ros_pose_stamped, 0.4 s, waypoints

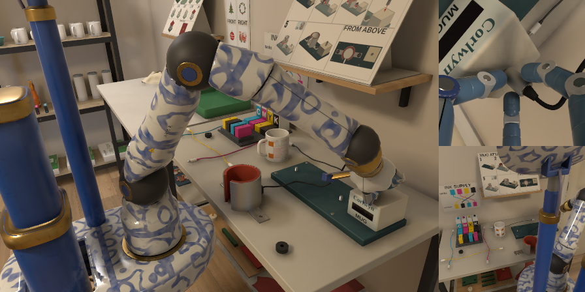R 558 -236 114, 66 25 -71, 66 24 71, 21, tips 0 -14 143, 20 8 145, -17 10 146. Base. Camera -66 -675 561, 39 82 -43, 89 -46 -6
pose: {position: {x: 0.5578, y: -0.2362, z: 0.1135}, orientation: {x: 0.528, y: 0.758, z: 0.315, w: 0.218}}
gripper: {position: 0.0206}
thumb: {thumb_x: 0.0000, thumb_y: -0.0143, thumb_z: 0.1435}
index: {index_x: 0.0197, index_y: 0.0075, index_z: 0.1455}
middle: {middle_x: -0.0171, middle_y: 0.0095, middle_z: 0.1462}
base: {forward: 0.0000, left: 0.0000, turn_left: 0.000}

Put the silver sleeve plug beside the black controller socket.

pose: {position: {x: 0.5578, y: -0.2369, z: 0.1164}, orientation: {x: 0.528, y: 0.758, z: 0.315, w: 0.218}}
gripper: {position: 0.0205}
thumb: {thumb_x: 0.0000, thumb_y: -0.0144, thumb_z: 0.1435}
index: {index_x: 0.0186, index_y: 0.0072, index_z: 0.1453}
middle: {middle_x: -0.0170, middle_y: 0.0092, middle_z: 0.1456}
